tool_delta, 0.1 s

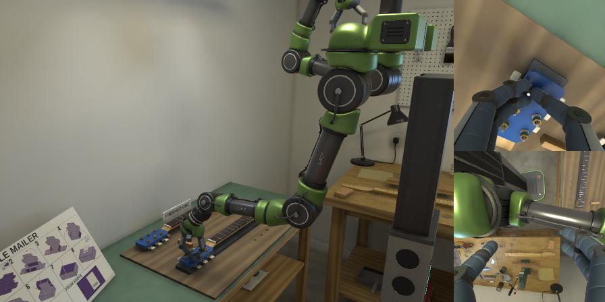R 470 -75 1444, 12 98 -13, -83 17 54, 90, tips 0 -54 146, 12 53 147, -12 53 147. L -122 744 1188, 1 100 -1, -99 1 16, 0, tips 0 9 144, 12 -7 146, -12 -4 144. Base. Camera 1672, 0 27 96, 100 -1 0

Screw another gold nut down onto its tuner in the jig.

R500500500500500500501t500500500i500500500m500500500 L501501500498500516506t500504501i500494501m500492502 B500500500
